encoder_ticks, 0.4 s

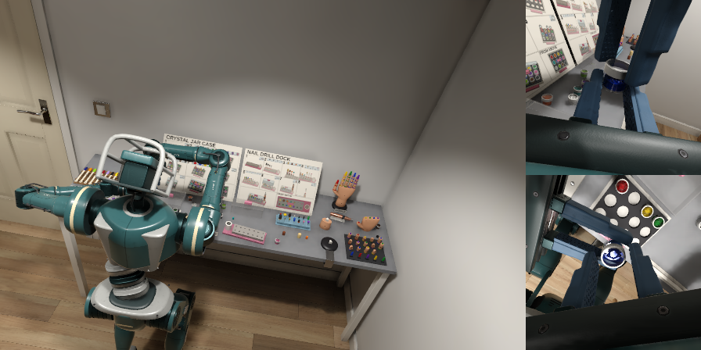R joints 113 4 -97 93 -68 84 -147, 374 69 218, 1 0 -100, 81 -59 0, 33. L joints 43 68 -68 127 -4 19 67, 375 67 187, 26 -97 0, -97 -26 1, 23. Torso joints 334. Base. Camera -843 -384 1369, 78 -2 -63, 10 -98 16
3333,2090,949,3104,1280,3006,373,33,2533,2818,1277,3492,2004,2265,2806,23,334,0,0,2048

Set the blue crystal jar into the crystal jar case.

3333,2091,949,3105,1280,3006,370,0,2532,2818,1277,3492,2004,2265,2806,0,334,0,0,2048
